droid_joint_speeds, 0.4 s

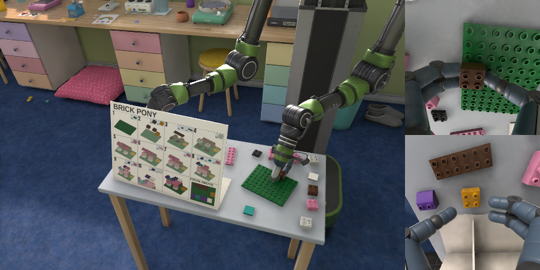R joints 39 14 80 -32 -70 -123, 445 -590 46, 0 0 -100, 2 100 0, 43, tips 0 -31 130, 12 29 131, -12 29 131. L joints -42 8 82 -16 -55 -153, 465 -92 12, -3 0 -100, 94 -34 -3, 27, tips 0 22 128, 12 -22 130, -12 -22 130. Torso joints 616. Base. Camera 1244 -96 848, -72 -26 -65, -30 95 -5

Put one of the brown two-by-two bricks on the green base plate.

[0.00, 0.01, -0.06, -0.01, 0.05, 0.03, 0.66, 0.000, 0.000, 0.000, 0.000, 0.000, 0.000, 0.000, 0.000, 0.000, 0.00, 0.00, 0.02, 0.00, -0.02, -0.01, 0.90, 0.000, 0.008, 0.002, 0.000, -0.008, 0.002, 0.000, -0.009, 0.003, 0.000, 0.000, 0.000, 0.000]
